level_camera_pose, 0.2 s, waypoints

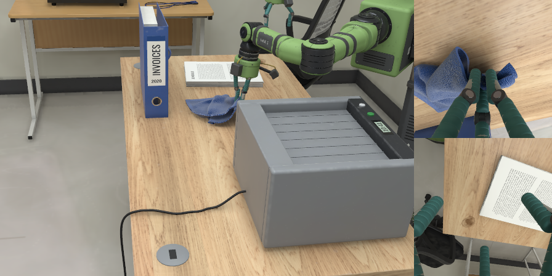R 274 614 2018, 0 100 0, -58 0 -81, 102. L 136 753 1634, -11 99 -5, 32 -2 -95, 9. Camera 839, 2 48 88, 100 -4 0
R569653755500600500442500419102 L534688659489599495532498405009

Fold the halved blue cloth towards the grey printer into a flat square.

R569653754 L533684640485599496473492404005
